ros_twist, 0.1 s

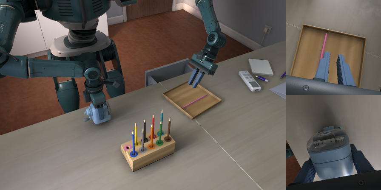R 392 -47 57, -1 -1 -100, 100 5 -1, 61. L 428 376 93, 10 -48 -87, -98 -21 0, 16. Base. Camera 1124 -171 762, -70 31 -65, 40 92 0

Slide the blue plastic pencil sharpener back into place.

right_twist: {linear: {x: -0.023, y: 0.212, z: -0.001}, angular: {x: 0.03, y: -0.08, z: -0.70}}
right_gripper: {position: 0.054}
left_twist: {linear: {x: 0.000, y: 0.000, z: 0.000}, angular: {x: 0.00, y: 0.00, z: 0.00}}
left_gripper: {position: 0.016}
cmd_vel: {linear: {x: 0.000, y: 0.000}, angular: {z: 0.00}}
